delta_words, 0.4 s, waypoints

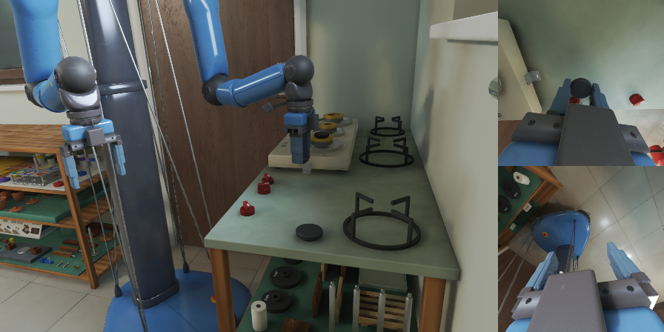R -361 255 749, 0 100 0, -73 0 -68, 94. L 120 290 900, 0 100 0, -53 0 -85, 39. Base. Camera 384, -2 32 95, 100 7 0

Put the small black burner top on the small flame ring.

R right 0 L right 59 up 32 away 133 tipaway 0 close 38 B500500500
